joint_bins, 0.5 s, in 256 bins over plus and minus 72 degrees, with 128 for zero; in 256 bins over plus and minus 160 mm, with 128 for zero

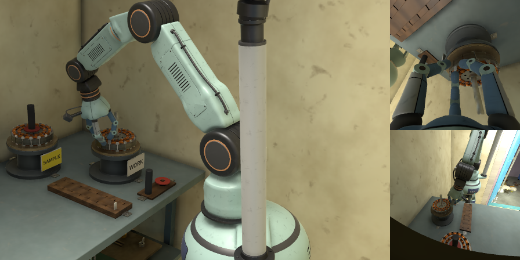R joints 34 32 91 -13 58 60, 382 -339 158, -24 -15 -96, 7 -99 14, 19, tips 0 -18 146, 15 9 146, -15 9 145. Torso joints 289. Base. Camera 6 1157 806, 5 -93 -37, -99 -8 7

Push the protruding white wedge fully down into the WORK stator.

128 130 128 128 125 129 36 128 128 128 128 128 128 128 128 130 128 128 128 128
